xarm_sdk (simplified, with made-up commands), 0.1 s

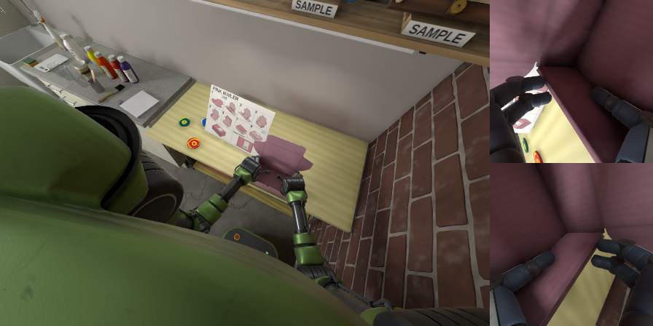R 518 -55 44, 74 -13 -66, 61 -29 74, 49, tips 0 -30 129, 12 39 131, -12 33 132. L 512 166 43, 73 16 -67, -60 -31 -73, 55, tips 0 35 133, 12 -40 131, -12 -33 132. Base. Camera 78 28 917, 42 21 -88, 45 -90 0
right.set_servo_cartesian([517.9, -54.5, 44.0, 131.9, -7.9, 73.1])
right.set_gripper_position(327)
right.move_thumb(0.0, -29.6, 129.3)
right.move_index(11.5, 39.2, 131.4)
right.move_middle(-11.5, 32.9, 131.7)
left.set_servo_cartesian([512.2, 165.6, 42.8, -132.2, -7.7, -71.0])
left.set_gripper_position(368)
left.move_thumb(0.0, 35.3, 133.4)
left.move_index(11.5, -40.2, 131.2)
left.move_middle(-11.5, -32.7, 132.1)
base.move(0.0, 0.0, 0.0)

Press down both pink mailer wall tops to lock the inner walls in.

right.set_servo_cartesian([518.4, -52.6, 44.0, 134.4, -8.3, 72.7])
right.set_gripper_position(310)
right.move_thumb(0.0, -37.6, 133.3)
right.move_index(11.5, 18.2, 132.4)
right.move_middle(-11.5, 33.2, 131.8)
left.set_servo_cartesian([511.7, 162.4, 42.7, -134.7, -8.0, -70.2])
left.set_gripper_position(370)
left.move_thumb(0.0, 45.2, 135.4)
left.move_index(11.5, -19.2, 131.2)
left.move_middle(-11.5, -33.0, 132.1)
